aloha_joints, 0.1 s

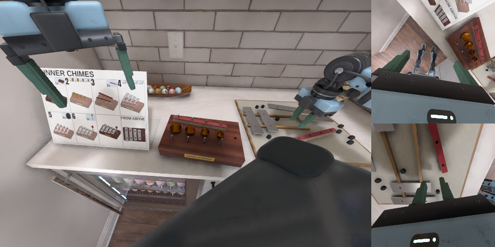R joints 107 116 -78 113 -85 94 -70, 243 -605 99, 0 0 -100, -93 38 0, 32. L joints 147 9 -88 80 122 -102 75, 432 -5 319, 0 0 -100, 0 -100 0, 110. Torso joints 440. Base. Camera 165 -41 440, 61 -36 -71, -51 -86 0
[2.560, 0.159, -1.541, 1.395, 2.133, -1.778, 1.307, 1.00, 1.860, 2.017, -1.364, 1.972, -1.482, 1.648, -1.221, 0.29, 0.440, 0.000, 0.000, 0.000]

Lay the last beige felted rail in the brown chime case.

[2.563, 0.158, -1.540, 1.392, 2.134, -1.780, 1.307, 1.00, 1.851, 2.088, -1.388, 1.851, -1.489, 1.621, -1.479, 0.29, 0.439, 0.000, 0.000, 0.000]
